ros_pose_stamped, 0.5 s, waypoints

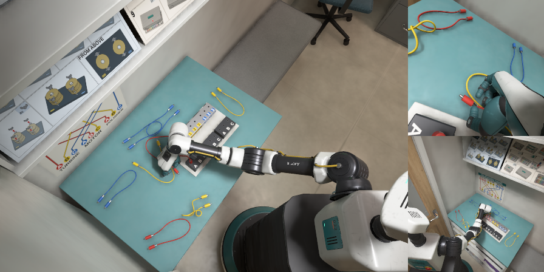R 570 -316 6, -18 -2 -98, 70 70 -14, 8, tips 17 30 106, 18 64 108, 6 43 74, -10 40 66, -22 39 60. Base. Camera 497 86 1272, -5 -41 -91, -100 0 5
pose: {position: {x: 0.5698, y: -0.3155, z: 0.0063}, orientation: {x: -0.383, y: -0.919, z: 0.044, w: 0.081}}
gripper: {position: 0.0085}
thumb: {thumb_x: 0.0175, thumb_y: 0.0301, thumb_z: 0.1063}
index: {index_x: 0.0179, index_y: 0.0640, index_z: 0.1079}
middle: {middle_x: 0.0063, middle_y: 0.0432, middle_z: 0.0739}
ring: {ring_x: -0.0099, ring_y: 0.0399, ring_z: 0.0663}
little: {little_x: -0.0215, little_y: 0.0391, little_z: 0.0596}
base: {forward: 0.0000, left: 0.0000, turn_left: 0.000}

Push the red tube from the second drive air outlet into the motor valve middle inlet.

pose: {position: {x: 0.5764, y: -0.3201, z: 0.0156}, orientation: {x: -0.394, y: -0.914, z: 0.037, w: 0.088}}
gripper: {position: 0.0076}
thumb: {thumb_x: 0.0173, thumb_y: 0.0304, thumb_z: 0.1062}
index: {index_x: 0.0178, index_y: 0.0641, index_z: 0.1080}
middle: {middle_x: 0.0062, middle_y: 0.0433, middle_z: 0.0741}
ring: {ring_x: -0.0099, ring_y: 0.0399, ring_z: 0.0664}
little: {little_x: -0.0213, little_y: 0.0391, little_z: 0.0597}
base: {forward: 0.0000, left: 0.0001, turn_left: 0.000}
